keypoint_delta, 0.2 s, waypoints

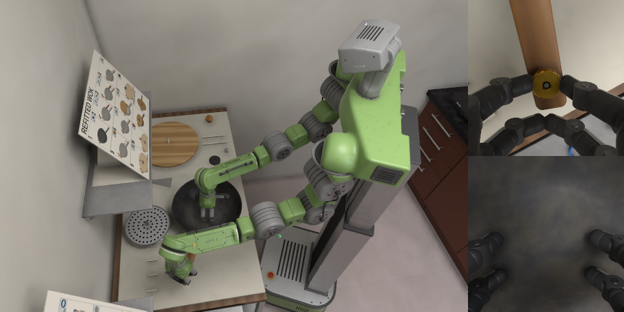R -83 1297 730, -1 100 0, -1 0 -100, 71, tips 18 -43 147, 18 44 146, -18 43 147, -18 -44 147. L -163 1226 417, 0 100 0, 90 0 -44, 18, tips 19 17 146, 18 -17 146, -18 -7 142, -18 5 142. Base. Camera 1327, 2 78 63, 100 -2 0

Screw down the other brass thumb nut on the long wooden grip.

R503514503502501496502501505t500500500i500497500m500500500r500502501 L493501506479500498521500503t500487495i500519492m500507497r500494497 B500500500
